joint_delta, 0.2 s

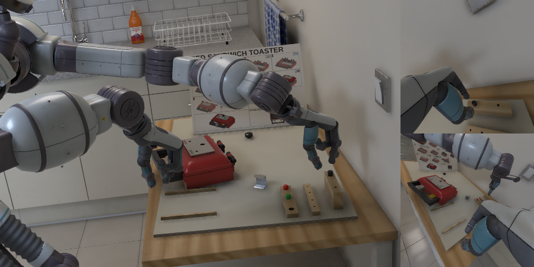R joints 89 85 -63 128 91 -59 12, 543 -319 173, -18 10 -98, 84 53 -11, 7, tips 22 39 153, 24 78 155, 8 54 93. L joints 108 -3 -84 50 39 -79 87, 970 -156 105, 9 -5 -99, -88 -48 -6, 11, tips 21 -36 153, 23 -80 155, 9 -54 93. Torso joints 435. Base. Camera 729 -1575 754, -6 93 -35, 99 2 -11

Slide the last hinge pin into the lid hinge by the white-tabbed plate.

R493533502534484538436501t500500500i500500500m500500499 L500473500453491512503501t500501500i500500500m500500499
